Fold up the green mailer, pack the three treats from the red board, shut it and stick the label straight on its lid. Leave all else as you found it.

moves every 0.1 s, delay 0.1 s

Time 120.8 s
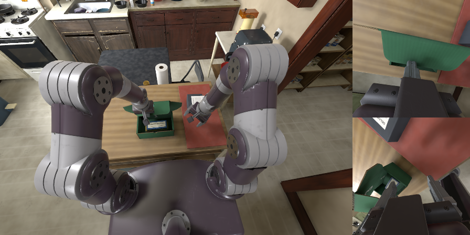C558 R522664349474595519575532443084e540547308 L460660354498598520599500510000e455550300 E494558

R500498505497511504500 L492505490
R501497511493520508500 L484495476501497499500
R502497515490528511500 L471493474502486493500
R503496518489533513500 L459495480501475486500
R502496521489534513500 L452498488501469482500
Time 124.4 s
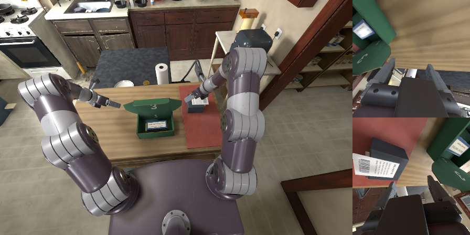C558 R522664389455585527426481435084e547561329 L406664377539585535415519548084e413570313 E494558

R489499495 L513499497
R492499494 L510499496
R495500492 L508499493
R497500489 L506498490
R497500485500499500500 L508498487
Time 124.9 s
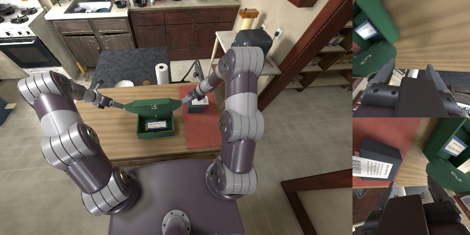C558 R518664386455585527426482435083e545560328 L411664375538585535414518548083e416567312 E494558

R495499483501497500500 L510498485501502500500
R491498483503492498500 L514498485502508502500
R487497484505486496500 L517497486504514505500
R483498488508478494500 L519497491507522507500
R480499492511471492500 L521498496509529509500
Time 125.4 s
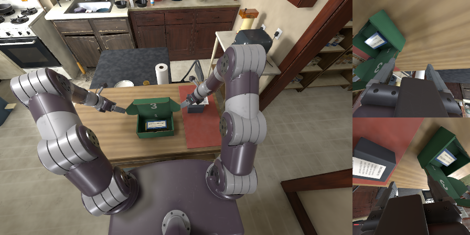C558 R513663378455586524441492419083e541557325 L417663369539586533426508567084e419563309 E494558

R476497495514465491500 L525496500511535511500
R473493496516461491500 L529493502513539513500
R471491495516460491500 L531491502515540512500
R471491492516462492500 L531491499515538511500
R475492487514467494500 L528492492513533509500
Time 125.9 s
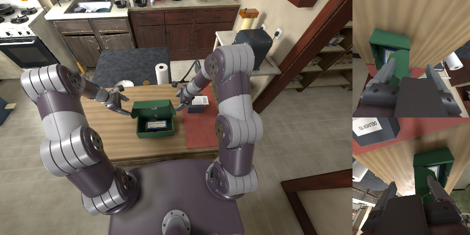C558 R497660375457588517517526405084e533556322 L434660369539588526496473596084e429560309 E494558

R479494482512473496500 L525494487510528507500
R482496485510479497500 L522496490508522505500
R484496493508484498500 L518496497507516504500
R491498499504491499500 L510498500504509502500
R497499501501497500500
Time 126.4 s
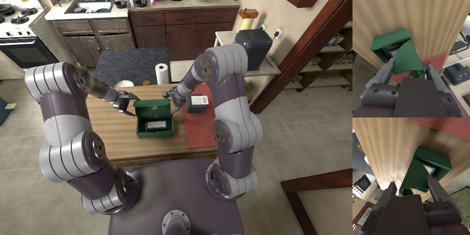C558 R489659371456589516546537419084e528554319 L442659366540588525528463588084e434557307 E494558

hold
hold
R502504491503500501493 L501503491503500500493
R503508483506500501500 L502508484506500500500
R503510481509501501500 L502511480509500501500
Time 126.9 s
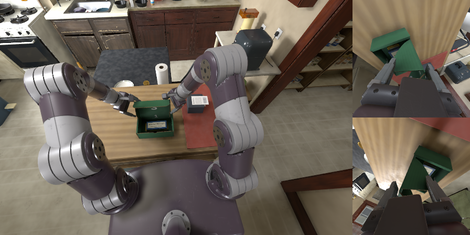C558 R489661367455587520546541421077e528554317 L442661363540587528528459587077e434557304 E494558

R503511482510501502500 L502512481511500501497
R503512484511500502500 L502515483511499501500
R503514486512500501496 L501518485510499502500
R505516488511500501500 L499518487510500502500
R507516488511500501500 L497516488510500501500
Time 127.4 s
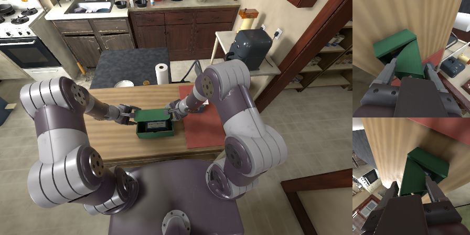C558 R491669360453579539544559433073e530560308 L442669355538579548529441575075e434562297 E494558

R507516490509500501500 L496515489509500501500
R507516491507499500500 L495515490507501502497
R507513494506494496500 L495513493505506505500
R507511495504489493500 L495512494503511508500
R507511496502488492500 L495512494500512508500
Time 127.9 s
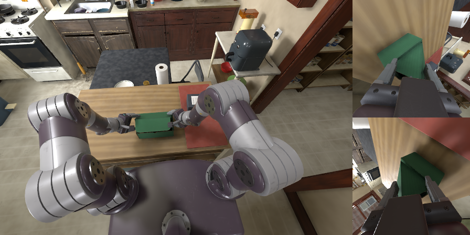C558 R495676357453577543555563445073e531568305 L440676351537577552542436564073e432569295 E494558

R506512496499488493500 L495513494497512507500
R505512496497489494500 L495512495495511506500
R504511496497491495500 L496511496495509505500
R503506497498494497500 L498507498497506503500
L499503499499502502500
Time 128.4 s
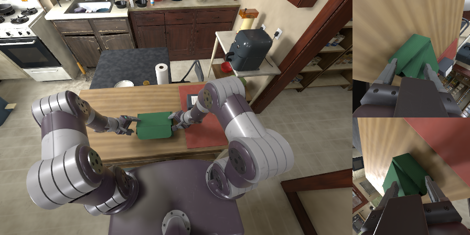C558 R497682355454583532568556453073e532570311 L438681349539582542556443560072e429571299 E494558

hold
hold
L501499499
hold
R500497501499501500500 L500497500499500500500
R501486509495502500500 L498486508495498499500
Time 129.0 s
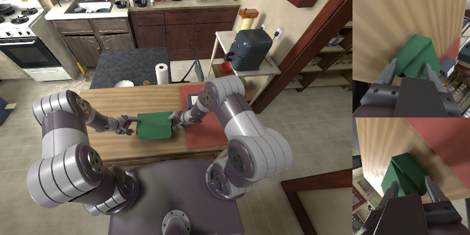C558 R497681355454583532568556453073e532569311 L438682349538583541557444560072e429571299 E494558

R502474518491503501500 L496473516490496498500
R506472528490499501500 L494465518487492498503
R511477533492492501460 L495461515485488499508
R516485532496485501460 L499457503485484501500
R518492528501479502460 L505455490487481504500
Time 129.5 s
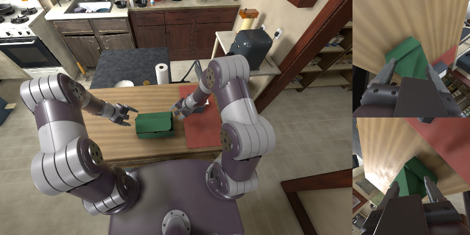C558 R500670368452586517571550450037e536561324 L435665356535589528545457578080e433556301 E494558

R514499524505476503467 L510455485488479505500
R507505522508476505500 L516460485488479505479
R493515521510478506500 L528475491490482505500
R482523520511479507500 L541489497493485506500
R476528518511480508500 L547497499494487506500
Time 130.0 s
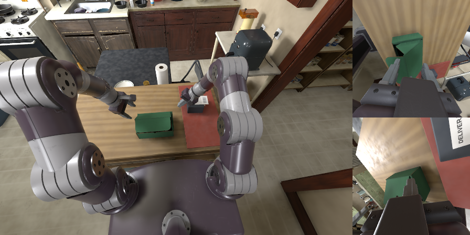C558 R501675383440580503580560494000e540577337 L447647351515597518513479597059e446542291 E494558

R474529514511481508500 L549500499495488506500
R469530504509486505500 L550501498495488506500
R466529495506492503500 L548500497496488505500
R468525491 L540500497497490504500
R475519490 L531500498497492503500
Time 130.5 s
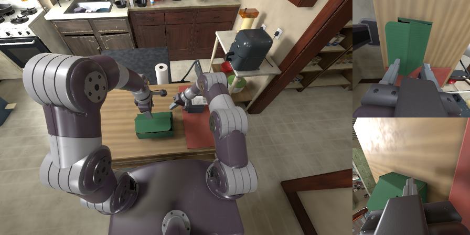C558 R486690385433574497573566519000e532595342 L471647351502599512495488599059e459543293 E494558

R485510493 L518500499498495502500
hold
hold
hold
hold
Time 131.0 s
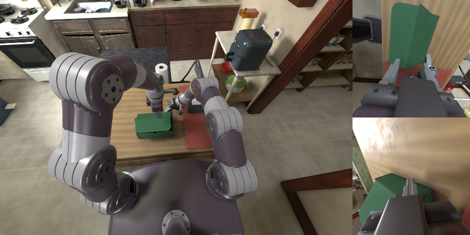C558 R482694383433574498573566519000e529597341 L477647351498599510489490599059e462544295 E494558

hold
R499499499
hold
hold
hold
R498499494 L502514493
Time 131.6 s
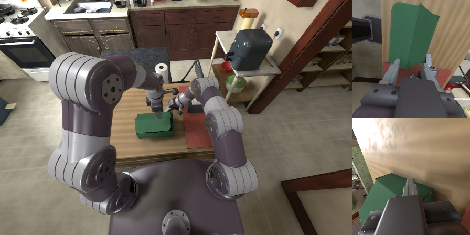C558 R481694383433574498573566519000e529597341 L477647351499599510489490599059e462544295 E494558

R497499491 L503528488500501500506
R498499493 L503532486
L503529487
L502525492
L500522496
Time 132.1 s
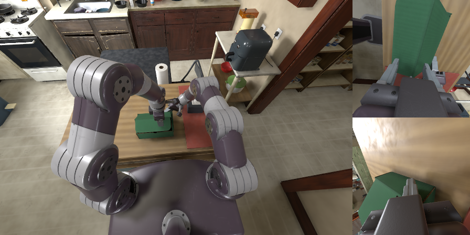C558 R480694381433574498573566519000e529596341 L479663345498599510490490599065e466550300 E494558

L500521503
L499521508500500499512
L498519513
L498515515501500500514
L499508513
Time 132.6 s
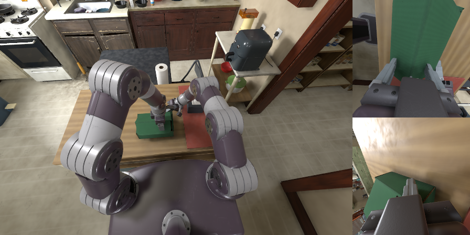C558 R480694381433574498573566519000e529596341 L478673350499600510490490599080e467558309 E494558

L499505510501500500494
L499505507
L499508504
L499511503
L500513503501500500511
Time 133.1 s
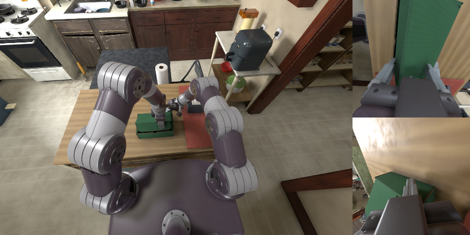C558 R480694381433574498573566519000e529596341 L478677354499600510490490599080e468562313 E494558

L500514499
L500515497500500500519
L500509497
hold
hold
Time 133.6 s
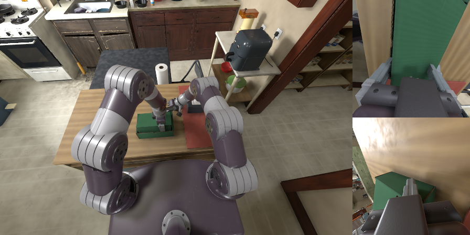C558 R480694381433574498573566519000e529596341 L478682355499599512490488599094e469565315 E494558

hold
L496490485496500500500
L491478472494500499500
L488476464
L486484462498500500500
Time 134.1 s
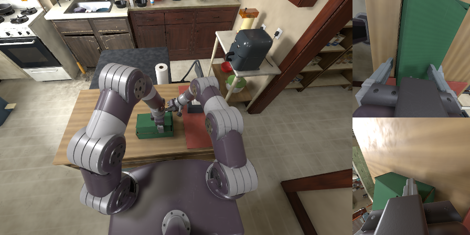C558 R480694380433574498573566519000e529596340 L475676345500600508490492599094e466557307 E494558

L489502470
L493518482
L497524491
L499522495
L500515496
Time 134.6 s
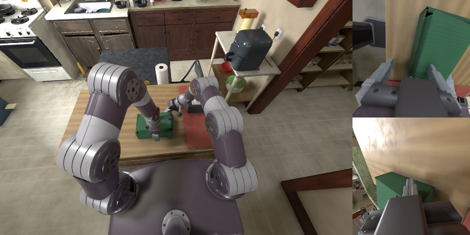C558 R480694381433574498573566519000e528596341 L471682337499600507490493599094e466560309 E494558

L500510497
L500507497
L500506498
hold
hold
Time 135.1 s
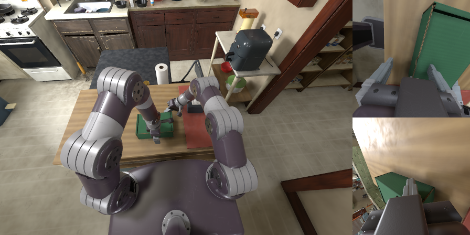C558 R480694381433574498573566519000e529596341 L471686337499600508490492599094e466563311 E494558

hold
R508487504500501500500 L497488501499504500460
R517474507500501500528 L493476503500508500460
R525465504501502497500 L487477507502515500460
R531463496502503493500 L480484511502523501460
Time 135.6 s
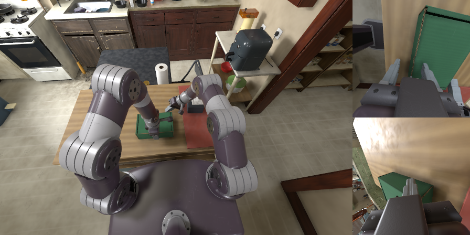C558 R486687382434575499573565518026e533588339 L469680337500600508499492600039e463557308 E494558

R535469484504504488500 L477489513503526501466
R537476474505505483500 L477491514503527501500
R537479468506505479500 L477491514503527501500
R536480467506505479500 L477490514504527501500
R531483472505504482500 L477491514504527501500
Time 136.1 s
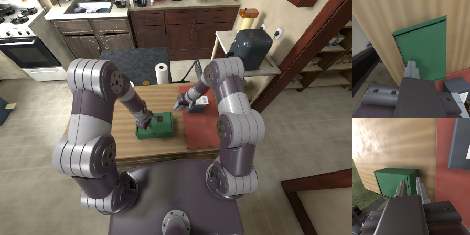C558 R505672372457589513590541515028e536562323 L457675346504599513546487588000e452555308 E494558

R524488479503503487500 L477492514503527501500
R513494489501502493500 L478491514503527501500
R504498496500500497500 L478491514503527501500
L478492514504527501500
R500500499500500499500 L478492513504527501500
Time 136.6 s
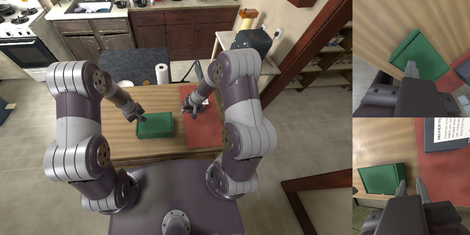C558 R513668365472594518596526513028e536555317 L445670354510598515583483553000e443556307 E494558

L478491512504527502500
L479491512503526502500
L482492510502521501500
L487494507502516501500
L493497504502509501500
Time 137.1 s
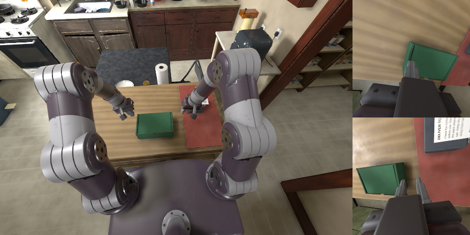C558 R513668365473595518596525513028e536555317 L434666361516598515598482511000e437558308 E494558

hold
L501499499500500500500
hold
hold
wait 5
R502500499
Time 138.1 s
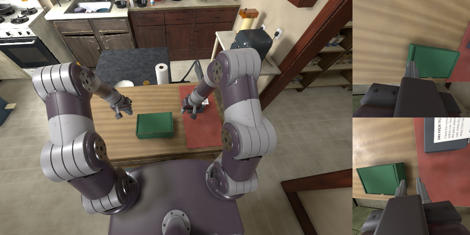C558 R514668365473595518596525513028e536555317 L433666361516598515598483505000e436558308 E494558

R505501502501499498500
R512503508503497496500
R520506515506495493500
R527507522508492489500
R534507529511490486500
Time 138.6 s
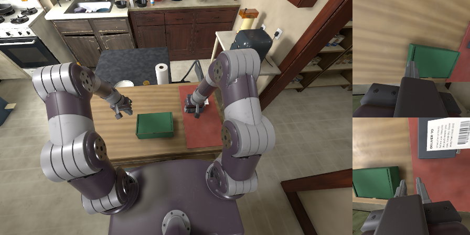C558 R523671374483595525596510524028e538557321 L433666361516598515598483505000e436558308 E494558

R539507536514488485500
R542505543516486483500
R544502548518484481500
R542499552520481481500
R539496553522478482500
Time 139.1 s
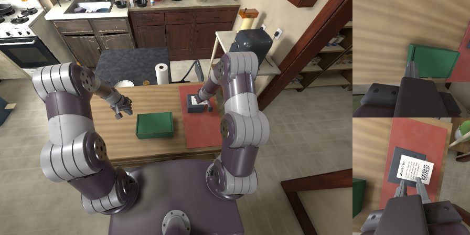C558 R543673396500587548584474547028e544566328 L433666361516597515598483505000e436558308 E494558

R533493552523476483500
R525492548523474484500
R517491542523472485500
R508493533521469488500
R500497522519468490500
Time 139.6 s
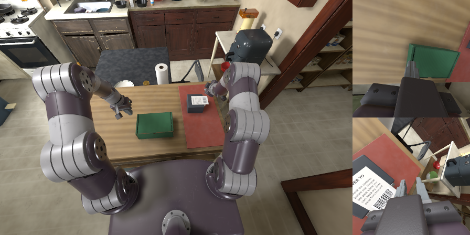C558 R555670421488562577542433561028e555578335 L433666361516598515598483505000e436558308 E494558

R496499511518467491500e525529505 Le500501502
R497497503520465493500e529533501 Le500501503
R503493494524465495500
R508492483525466497500
R510495473522468498500
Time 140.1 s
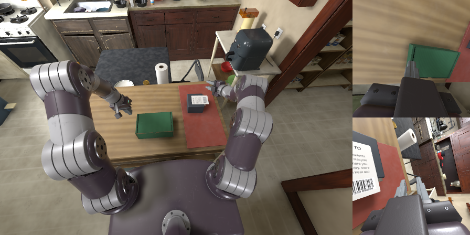C558 R556667421445535576497409540028e572594335 L433665361516597515598483505000e436557308 E494558

R510499464518472499500
R510500460515476500500
R509502461512479500500
R507502466508483501500
R505502474505488501500
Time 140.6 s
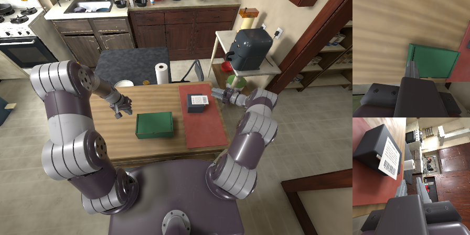C558 R561668402418519553485402512028e585606332 L433665361516598515598483505000e436557308 E494558

R503501483503493501500
R501500492502496500500
hold
hold
hold
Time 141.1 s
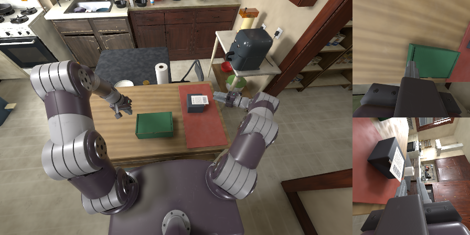C558 R562669398414518548485402508028e587609331 L433665361516598515598483505000e436557308 E494558

hold
hold
R498498498
hold
R499498499
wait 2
R500513499
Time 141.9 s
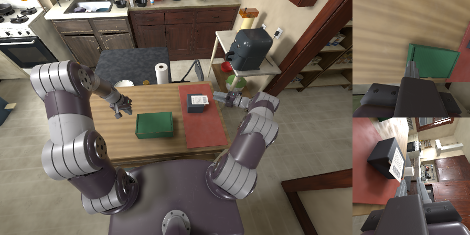C558 R562669398414518548484402508028e586608331 L433665361516598515598483505000e436557308 E494558

R499528499500500501500
R493534501
R487531504
R485518505
R485505504
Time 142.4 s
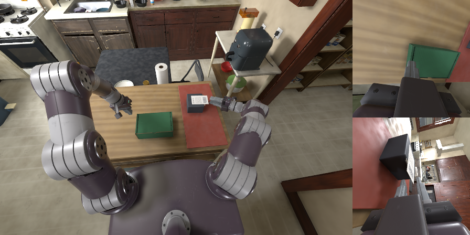C558 R557684400414517547486401508028e584623332 L432665361516598515598483505000e436557308 E494558

R485499504
R487498504
R492498502
R497499500
hold
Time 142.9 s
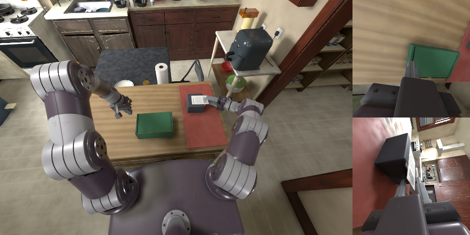C558 R552684402414517548485401509028e581622334 L433665361516598515598483505000e436557308 E494558

R500499499500500500495
R500498498
R499498498500500500495
R499498499
R499498499500500500495
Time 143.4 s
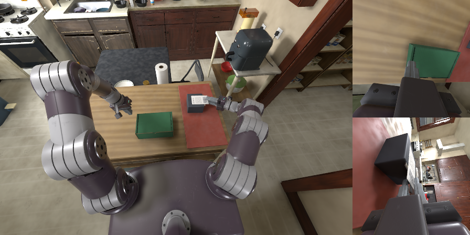C558 R552683402414517548486401509018e581622334 L433665361516598515598483505000e436557308 E494558

R500499499
R500499499500500500496
hold
R499498499500500500497
hold
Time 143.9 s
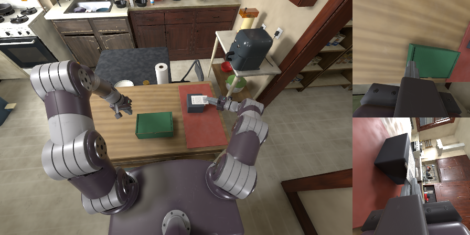C558 R553683402414517548486401508003e581622334 L433665361516598515598483505000e436557308 E494558

hold
R499500499500500499500
R499500499500500499497
hold
hold
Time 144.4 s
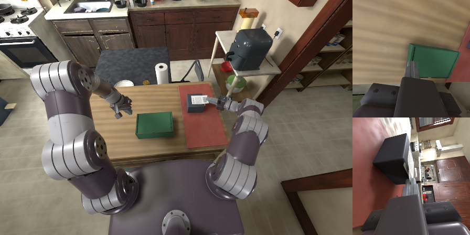C558 R553682403413515548486401506001e581623334 L433665362516598515598483505000e436557308 E494558

R499502499497500499505
hold
hold
hold
hold
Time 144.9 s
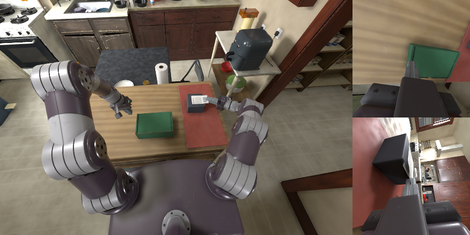C558 R553682402413516547486401507001e581622334 L433665362516598515598483505000e436557308 E494558

R499497498
R499489499
R499475498
R498464497500500499490
R490459493
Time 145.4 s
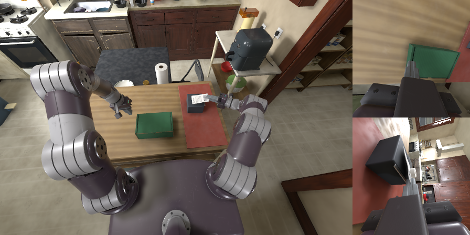C558 R552673402414517548485401508000e581611334 L433665361516598515598483505000e436557308 E494558

R479460488501499498500
R465473481501498497500
R455488476501498496500
R452496474502498495500
R451497473502498495500
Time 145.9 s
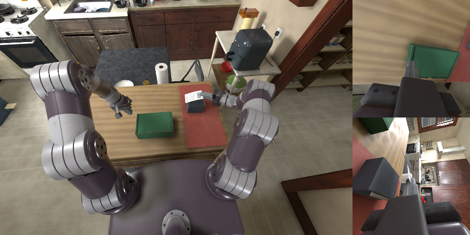C558 R531662391415522547478403505000e571590332 L433665361516598515598483505000e436557308 E494558

R451497473501498496500
R452498473501498496500
R452498473502498495500
R452498473502498495500
R452498473502498496500
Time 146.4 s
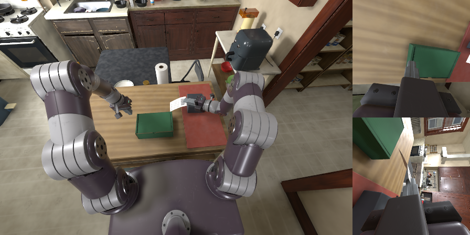C558 R507661379416528546470405502000e554580329 L433665361516598515598483505000e436557308 E494558

R452498473502498496500
R453498473501498496500
R453498473501498495500
R453498473502498495500
R455498474502498496500
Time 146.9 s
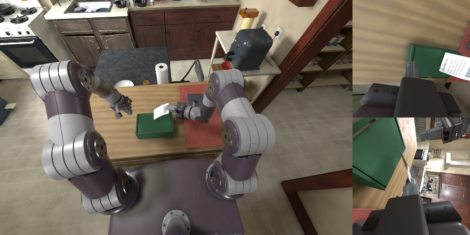C558 R481660365417534545462408499000e533574322 L433665361516598515598483505000e436557308 E494558

R463498479501498497500
R473498484501499498500
R486499491
hold
R501499499500499500500 L501499499
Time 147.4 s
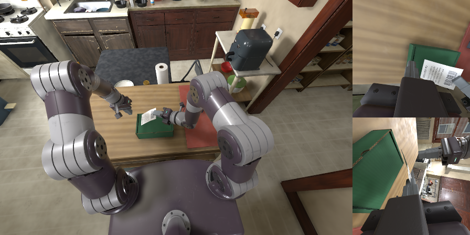C558 R468660358418536544458409497000e523572318 L433665362516598515598483505000e437557308 E494558

hold
hold
hold
hold
R502499500
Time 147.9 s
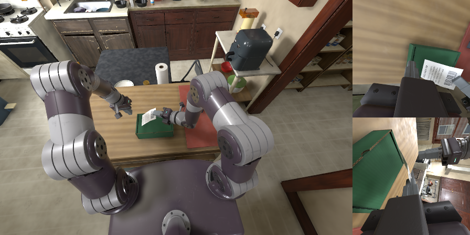C558 R468660358418536543458409497000e523572318 L433665361516598515598483505000e436557308 E494558

hold
hold
hold
R503505499 L513501495497500503500
R506511499 L526504491494499507500
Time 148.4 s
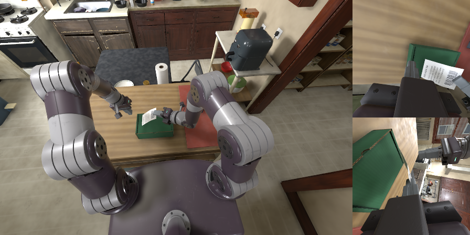C558 R469661358418536543458409497000e524573319 L435665361515598513599484506000e438557309 E494558

R508515500 L534507489492499509500
R509516500 L538511487491499509500
R509517500 L532521490493500507500
R509517500 L522531493496500505500
R507514499 L512531497
